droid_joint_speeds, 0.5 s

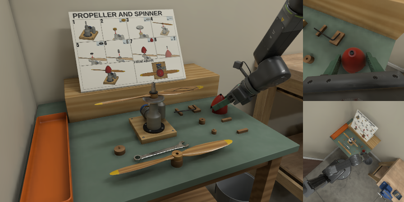R joints 22 59 82 79 37 59, 636 -103 29, 60 39 -70, 55 -83 0, 64. Torso joints 494. Base. Camera 17 411 396, 85 -32 -42, -35 -94 -1

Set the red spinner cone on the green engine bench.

[0.01, -0.02, 0.00, 0.01, 0.03, 0.00, 0.51, 0.000, 0.000, 0.000, 0.000]
